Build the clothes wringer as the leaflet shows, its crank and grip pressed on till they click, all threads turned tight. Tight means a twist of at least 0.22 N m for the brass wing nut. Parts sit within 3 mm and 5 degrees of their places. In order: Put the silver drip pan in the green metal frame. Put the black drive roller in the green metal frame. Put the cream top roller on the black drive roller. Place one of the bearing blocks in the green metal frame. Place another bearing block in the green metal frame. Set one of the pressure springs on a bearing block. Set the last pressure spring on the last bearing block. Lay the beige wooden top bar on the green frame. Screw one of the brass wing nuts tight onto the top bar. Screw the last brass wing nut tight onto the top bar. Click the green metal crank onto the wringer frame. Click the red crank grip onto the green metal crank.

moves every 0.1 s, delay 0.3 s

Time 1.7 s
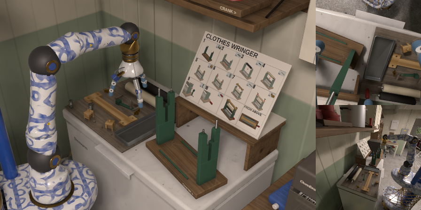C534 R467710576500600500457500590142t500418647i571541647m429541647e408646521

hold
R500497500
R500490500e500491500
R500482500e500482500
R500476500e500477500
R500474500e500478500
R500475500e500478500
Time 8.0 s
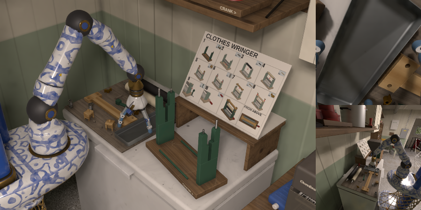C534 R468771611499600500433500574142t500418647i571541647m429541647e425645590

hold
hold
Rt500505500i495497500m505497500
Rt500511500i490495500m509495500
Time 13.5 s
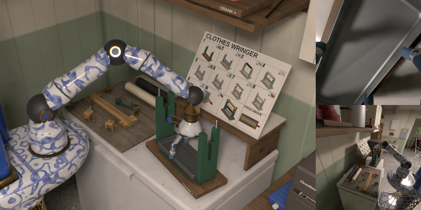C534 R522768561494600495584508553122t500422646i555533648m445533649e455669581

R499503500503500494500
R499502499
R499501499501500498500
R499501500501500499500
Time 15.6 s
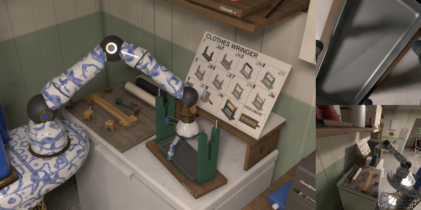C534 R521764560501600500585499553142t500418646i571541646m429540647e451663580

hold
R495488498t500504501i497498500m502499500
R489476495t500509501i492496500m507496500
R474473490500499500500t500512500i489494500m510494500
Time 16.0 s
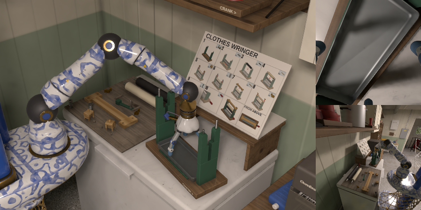C534 R521761560501600500585499553142t500419646i569540646m431540647e451662580

R460478485t500510500i490494500m510494500
R449484483501498500500t500507500i490494500m509495500
R444490486501498500500t500505500i490494500m509494500
R443493499501498500500t500505500i490494500m510494500e458470494
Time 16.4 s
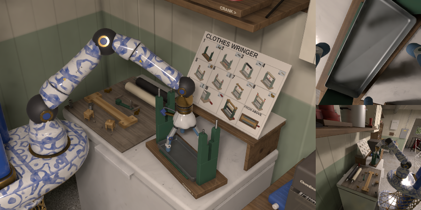C534 R513753557501600500584499554123t500430647i560535647m439535647e442651578

R446494515t500506500i490494500m510494500
R450494533500499500500t500507500i490494500m510495500
R454494547t500508500i491495500m510495500
R460494558501498501500t500509500i496498500m504498500
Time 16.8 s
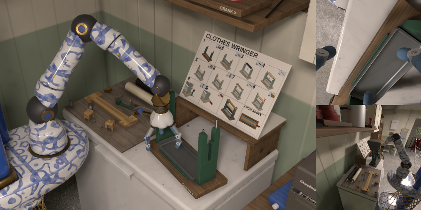C534 R491748554503600502583496556101t500437647i548528647m450528647e424638574

R467494564501498501500t500509500i496498500m504497500
R476495568501498500500t500509500m503498500
R483496571501498500500t500499500i499499500m501499500
R492498572501498500500t500503499i494496499m507496499
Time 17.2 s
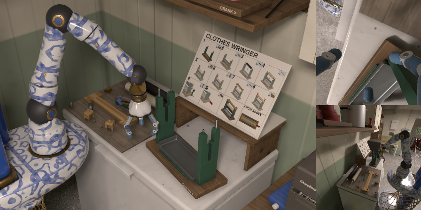C534 R472746574504600502581496558081t500447647i539523647m459524647e406631572

R499499573502498500500t500503500i499500500m502499500e499512536
R507501573502497500500t500505500m501500500
R513502572502497499500t500502500i499500500m501500500
R517505571502497499500t500502500i501501500m499501500
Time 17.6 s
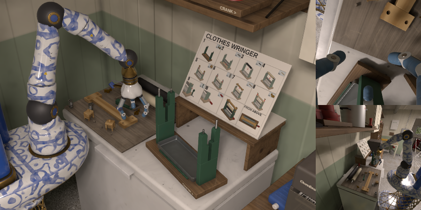C534 R466745603504600502580495560071t500452647i536520646m464521647e403633582

R518508570502497499500i501500500
R518512570502497498500
R518516569503498498500
R518518568503498499500e518544537
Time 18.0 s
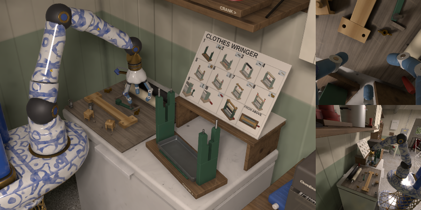C534 R472746632504600504578494563069t500456647i536521646m464521647e407644600

R518520568502498499500
R518522566502497498500
R516522561
R513519548
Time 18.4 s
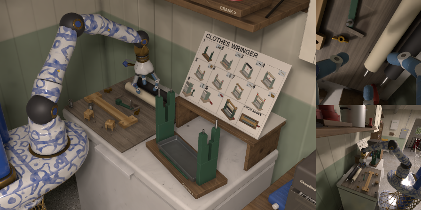C534 R479752660505600505576493565069t500457647i537521646m463522647e415662616

R509515535502499499500
R505508519
hold
hold
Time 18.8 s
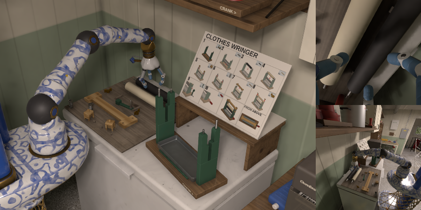C534 R485760683507600505574492566069t500457647i537521646m463522647e425685623

R500500501
hold
hold
R501508499501500500500
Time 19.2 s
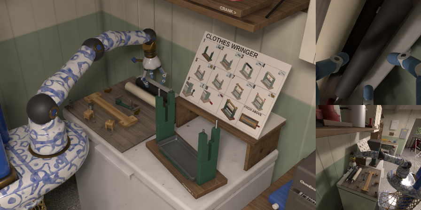C534 R486761686507600507574490567069t500457647i537521646m463522647e426687623

R503517499
R503522500501500500500
R502522501
R502519501
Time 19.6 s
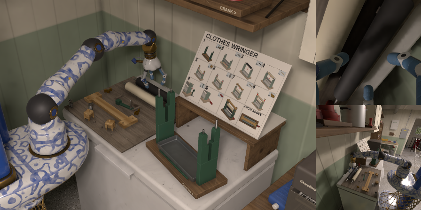C534 R486765686507599508574490567069t500457647i537521646m463522647e427688624

R501514501
R501508501
R500503500
hold
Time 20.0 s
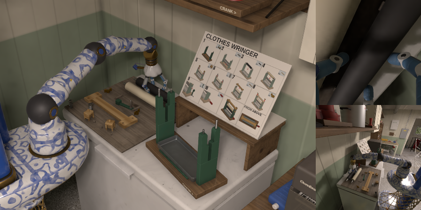C534 R487772686507599508574489567069t500457647i537521646m463522647e428692624

hold
Rt500502500i498499500m502498500
Rt500508500i493496500m507496500
Rt500512500i490494500m510494500
Rt500512500i490494500m511494500
Rt500501499i499498499m501498499
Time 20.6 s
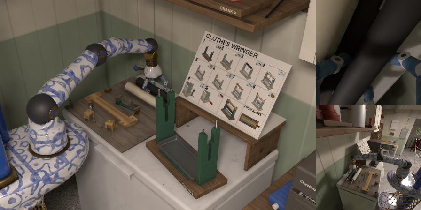C534 R487773686507599508574490567067t500460647i536521647m464521647e428693624

Rt500507497i493494497m507494497
Rt500513495i486490494m514490494
Rt500517494i481487492m519487492
Ri483488493
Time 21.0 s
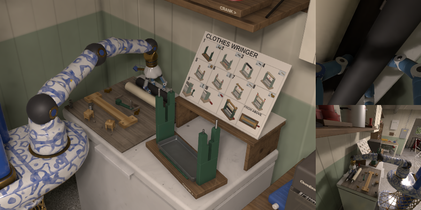C534 R487773686507599508574489567057t500463647i531520647m469520647e428693624

Rt500518495i485488494
hold
Ri488488495
hold
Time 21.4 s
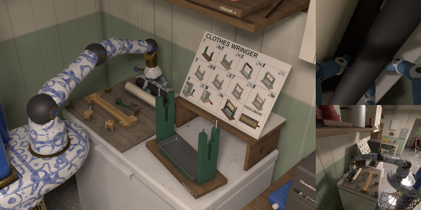C534 R487774686507599508574489567047t500464646i523518644m477518645e428693624

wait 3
R499497499
hold
hold
R499482499
R500466498
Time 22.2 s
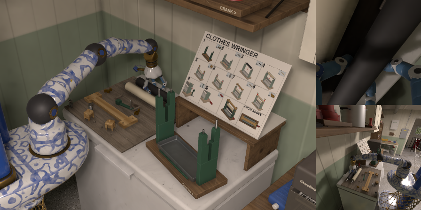C534 R487773686507599508574489567046t500464647i522519645m477518645e428692624

R501446496501501499500
R502435492501502499500
R502433488501503499500
R501438482501503499500e489465489
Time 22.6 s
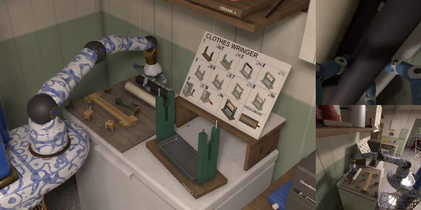C534 R487765686507599508574489567045t500464647i521518645m478518644e427686623

R498444470500503499500i491488495m509489496
R493446458500503499500
R490451448500503499500
R488456444500502499500
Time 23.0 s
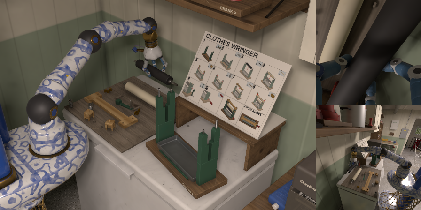C534 R488739680510599510576486563045t500464647i521518645m478518644e421669617

R487461441500502499500
R488463439500502500500
R493465437500502500500
R498468437499502500500i491488495m509488495
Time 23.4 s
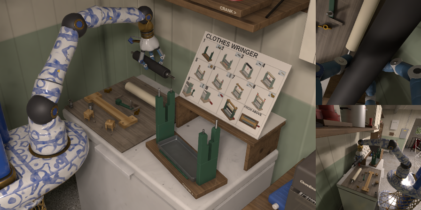C534 R484721659512599511578483561045t500464647i521518645m479518645e410647603

R505470436499502500500i490489495m510489495
R511471436
R517473436499501500500
R521475437499501500500e503494480
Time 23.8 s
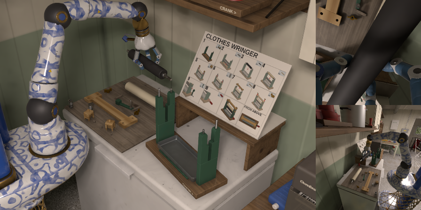C534 R482708633514598512579482558045t500464647i521518645m479517645e403634584

R526477438
R530479439499501500500
R533481439
R534483441
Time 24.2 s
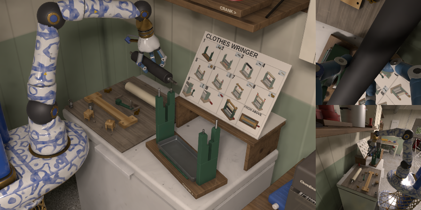C534 R489698607514598512580481557045t500464647i521518645m479517645e404631573

R535488442500501499500
R535495442500502499500
R532506445500502499500e536515498
R528516452
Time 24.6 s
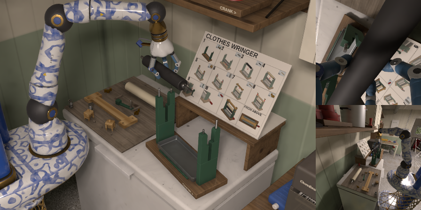C534 R504691582514598512580481557045t500464647i521518645m479518645e415634572

R521528465500502498500
R514536475
R506536486500502499500
R502530494
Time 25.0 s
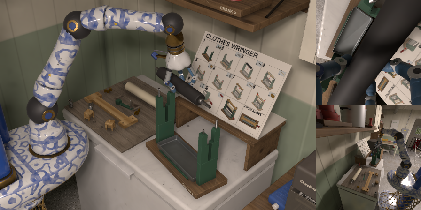C534 R517696561515598513581480555045t500464647i521518645m479518645e429640570

R499518499500501499500
hold
hold
hold
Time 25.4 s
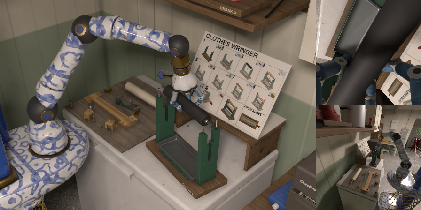C534 R520710555517598513582479553045t500464647i521518645m479517645e432641570

hold
hold
R499498501
hold
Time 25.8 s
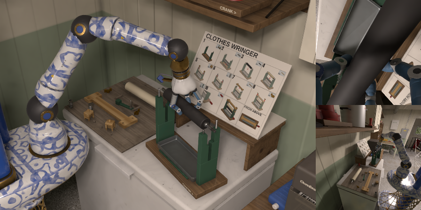C534 R520711556518598513582478553045t500464647i521518645m479517645e431641570

hold
R500498500
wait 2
R500505500
R500513500
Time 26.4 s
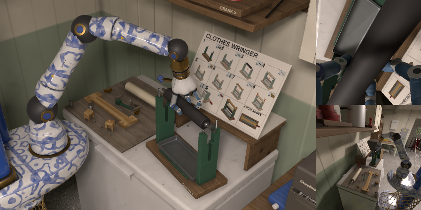C534 R520711556518598513582478553045t500464647i521518645m479517645e432641571

R500523499499500501500
R500527499
R500526500
R499522500
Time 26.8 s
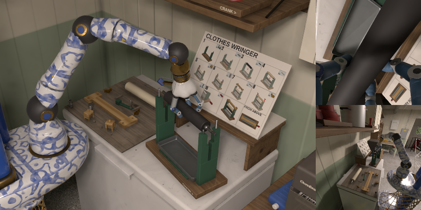C534 R520717556517598513582479553045t500464647i521518645m479517645e433642571

R499519499e505505505
R499518500
R499521500
R499525499
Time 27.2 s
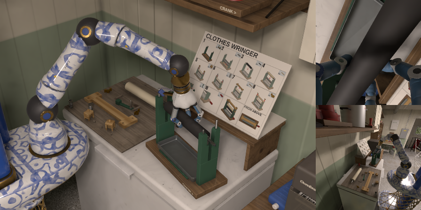C534 R520728556517598512582479553045t500464647i521518645m479517645e436644573

R499529499
R499529500
R498521500
R498512500
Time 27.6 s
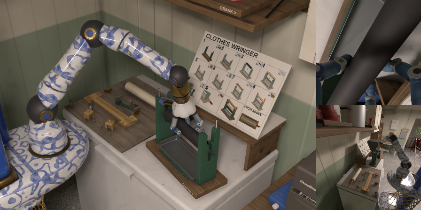C534 R520740556517598512582479553044t500464647i521518645m479518645e439647574

R498504500
hold
hold
R499501500t500514496i493492496m508492496
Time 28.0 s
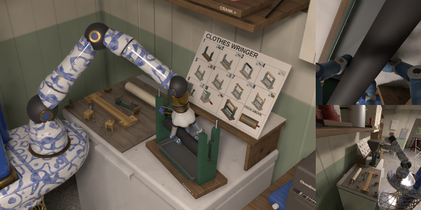C534 R520747556517598512582479553044t500464647i520518644m479518645e441649574

Rt500505499i498497499m503497499
Rt500499500i501500500m499500500
Rt500498500i501500500m498500500
Rt500498500i502500500m498500500
Rt500498500i503500500m498500500
Rt500496500i508502501m493502501
R500499499t500498500i511502502m489502502
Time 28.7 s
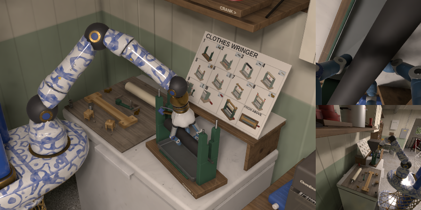C534 R520747556517598512582479553048t500462647i521520644m478520645e441649574

Rt500500499i512502502m488502502
Rt500501500i507499501m493499501
hold
Rt500501500i500498500m500498500
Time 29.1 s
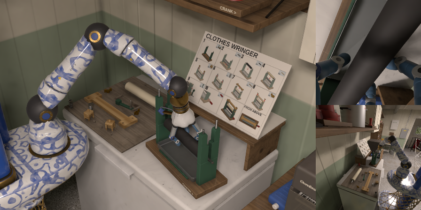C534 R520747556517598512582479553061t500460647i531522646m469521646e442649574

hold
R499499500
Ri500499500
R499497500
R499493500i500498500
R499487500
R500483500
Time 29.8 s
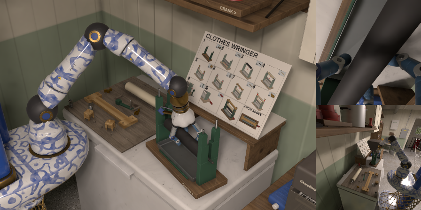C534 R520747556517598512582479553063t500461647i534521646m466520647e441649574

R500479500
R500475500e492494501
R499468504i500501500e489492502
R498460510e485490502
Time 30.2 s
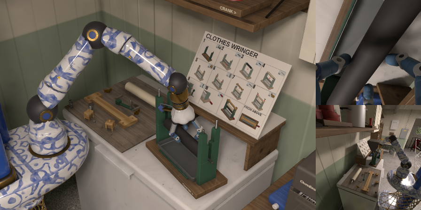C534 R520741556517598512582479553062t500461647i534519646m466520647e439647573

R496451519e481488503
R494445529
R492446538499499501500
R491451542499499502500
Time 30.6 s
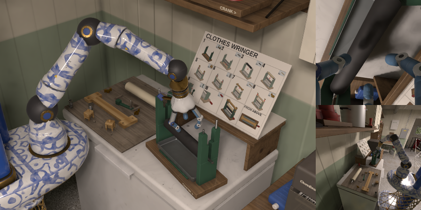C534 R519726558517598512582479553062t500461647i534520646m466520647e432643574

R488463546499498502500
R485477548499498502500
R482493551499498502500
R480506554498498503500e487501519
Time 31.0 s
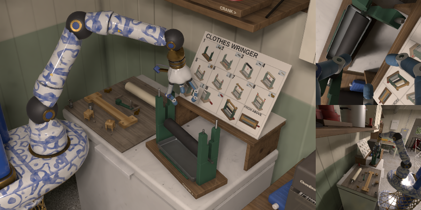C534 R515705574516598511582481554062t500461647i534520646m466520647e424639577

R478520554498497503500e488503522
R478530554499498503500
R478535552499498502500
R479537551499498502500
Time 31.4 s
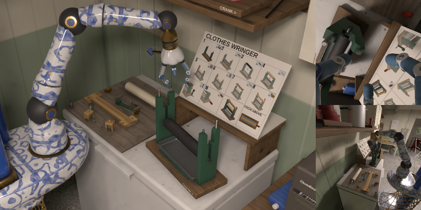C534 R507704595513599508581485557062t500461647i534520646m466520647e418639584

R480538552
R481540551500499501500
R482541549
R483541549500499500500e497521530
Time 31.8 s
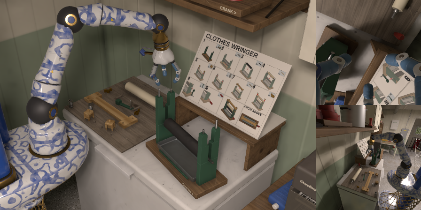C534 R498718617509599507580489559062t500461647i534520646m466520647e415642593

R483540550500499501500
R481539551499498502500
R480538551499497502500
R479536551499497502500
